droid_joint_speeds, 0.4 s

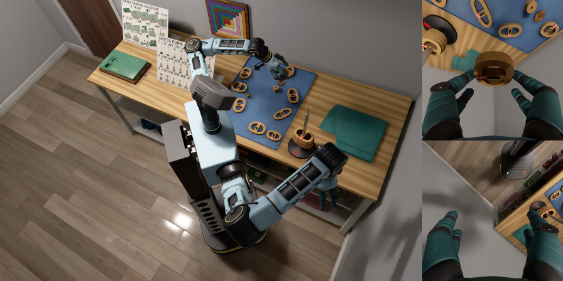R joints 15 134 11 108 -40 99 111, 332 -341 491, 0 0 -100, 0 100 0, 112, tips 19 -66 131, 19 66 131, -19 66 131, -19 -66 131. L joints 84 93 -74 127 -96 64 110, 471 328 320, 56 -16 -81, 28 96 0, 57, tips 19 38 130, 19 -34 131, -19 -42 131, -19 43 131. Torso joints 759. Base. Camera 40 -663 1504, -1 53 -85, 96 -25 -16

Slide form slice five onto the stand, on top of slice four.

[0.00, 0.00, 0.00, 0.00, 0.00, 0.00, 0.00, 0.00, 0.000, 0.000, 0.000, 0.000, 0.000, 0.000, 0.000, 0.000, 0.000, 0.000, 0.000, 0.000, 0.16, -0.63, 0.24, -0.16, 0.27, 0.36, -0.12, 0.62, 0.000, 0.000, 0.000, 0.000, 0.000, 0.000, 0.000, 0.000, 0.000, 0.000, 0.000, 0.000, 0.000, 0.000, 0.000, 0.000]
